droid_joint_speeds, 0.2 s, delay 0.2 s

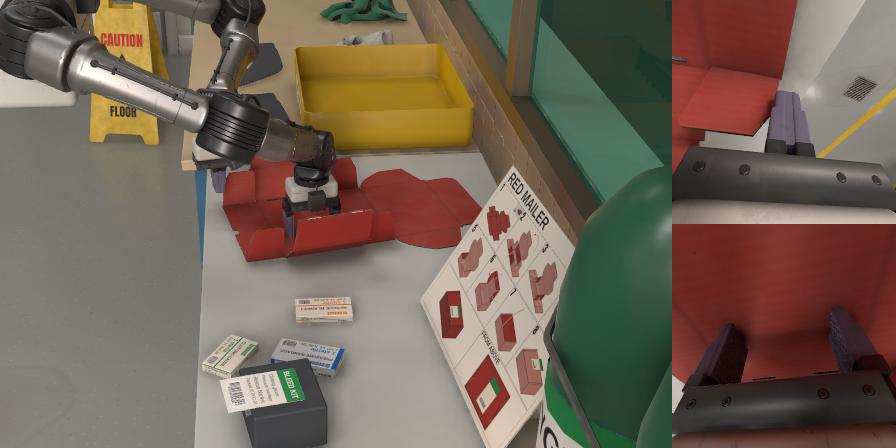R joints 74 25 -111 86 76 -62 -36, 516 -120 815, 0 0 -100, 98 22 0, 81. L joints 69 16 -108 114 61 -77 27, 330 -2 853, 0 0 -100, -98 -22 1, 0. Torso joints 394. Camera 413 -1868 1827, 8 86 -50, 100 -8 1

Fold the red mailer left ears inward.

[0.00, 0.01, 0.00, 0.01, 0.00, 0.00, 0.00, 0.13, 0.12, 0.06, 0.10, -0.03, 0.17, -0.02, -0.15, 0.99, 0.000]
